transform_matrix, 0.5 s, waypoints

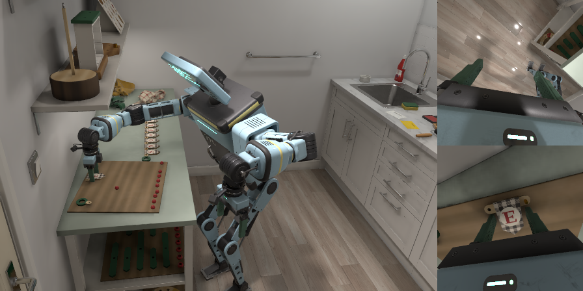R 652 -225 22, 0 -1 -100, -52 -85 1, 63. L 428 579 214, 0 0 -100, 0 -100 0, 110. Base. Camera 985 1313 977, -50 -73 -47, -84 54 4
right matrix: 0.855 -0.519 -0.004 0.652 -0.519 -0.855 -0.013 -0.225 0.004 0.014 -1.000 0.022; gripper: 0.063
left matrix: 1.000 0.001 0.001 0.428 0.001 -1.000 0.000 0.579 0.001 0.000 -1.000 0.214; gripper: 0.110
base: 0.000 0.000 0.000

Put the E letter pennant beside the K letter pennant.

right matrix: 0.856 -0.517 -0.003 0.652 -0.517 -0.856 -0.013 -0.225 0.004 0.013 -1.000 0.022; gripper: 0.037
left matrix: 1.000 0.001 0.000 0.428 0.001 -1.000 0.000 0.579 0.000 0.000 -1.000 0.214
